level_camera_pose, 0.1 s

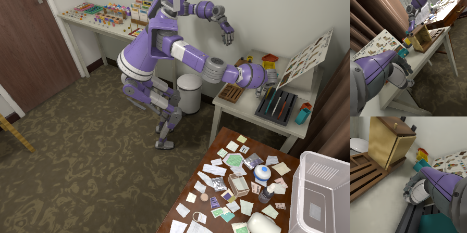R 461 799 900, 0 100 0, 39 0 92, 8, tips 16 34 124, 24 57 126, 7 56 126, -10 40 59. L 342 717 1361, 10 98 -15, -52 18 84, 18, tips 15 -30 124, 24 -63 125, 7 -64 126, -10 -40 66. Base. Camera 1590, -2 74 68, 100 3 0
R615700475500600500539500592008t500500500i500500500m500500500r500500500 L586679590510598485448518584018t500500500i500500500m500500500r500500500 B500500500

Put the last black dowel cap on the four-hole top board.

R615699475500600500539500592000t501510497i499496498m500494498r500501498
